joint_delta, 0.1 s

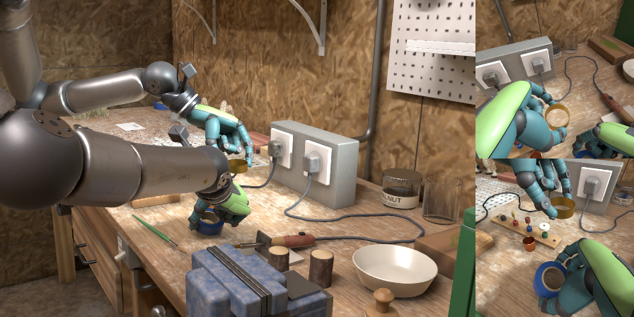R joints 53 -5 -93 64 78 -29 21, 407 282 787, -44 37 -82, 64 77 0, 37, tips 15 10 124, 15 80 126, 6 45 63, -11 43 56, -22 42 51. L joints -21 38 11 125 26 -59 63, 442 351 881, 31 -40 -86, -81 -59 -1, 20, tips 15 -27 124, 15 -80 125, 6 -45 63, -10 -43 56, -22 -41 51. Camera 583 -591 1162, -13 95 -27, 99 14 1

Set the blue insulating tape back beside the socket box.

R497492492499456499532485t501512499i501488499m500500500r500500500l501499500 L614533412432550506447485t501490497i501511499m500500500r500500500l501501501
